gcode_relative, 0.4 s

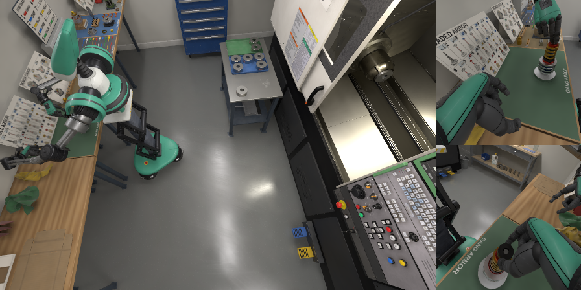R 403 -21 212, -34 -5 -94, -17 99 1, 17, tips 16 24 124, 15 67 125, 6 45 62, -10 43 56, -22 42 51. L 497 273 202, -41 -28 -87, -57 82 1, 35, tips 15 -13 125, 15 -81 125, 7 -44 74, -10 -41 66, -21 -39 60. Base. Camera -684 943 1361, -4 -43 -90, -99 13 -2

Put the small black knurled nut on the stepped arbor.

T1 G91 G1 X0.0 Y0.3 Z-4.4 A0.0 B0.0 C0.0 S2.4
T2 G91 G1 X0.0 Y0.0 Z0.0 A0.0 B0.0 C0.0 S34.3
